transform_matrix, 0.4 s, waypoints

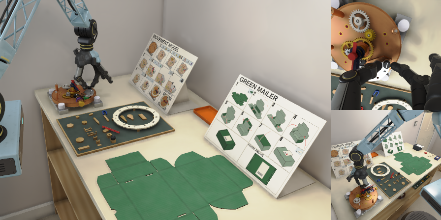R 455 567 85, -1 1 -100, 90 43 0, 19, tips 0 -21 176, 30 107 170, 0 22 178, -30 108 170. Base. Camera 289 -1028 804, 29 83 -47, 95 -31 5
matrix: -0.427 0.904 -0.006 0.455 0.904 0.427 0.005 0.567 0.007 -0.003 -1.000 0.085; gripper: 0.019; thumb: 0.000 -0.021 0.176; index: 0.030 0.107 0.170; middle: 0.000 0.022 0.178; ring: -0.030 0.108 0.170
base: 0.000 0.000 0.000

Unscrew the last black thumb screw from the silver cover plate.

matrix: 0.400 0.916 -0.002 0.457 0.916 -0.400 0.009 0.567 0.007 -0.005 -1.000 0.085; gripper: 0.021; thumb: 0.000 -0.022 0.176; index: 0.030 0.124 0.157; ring: -0.030 0.125 0.156
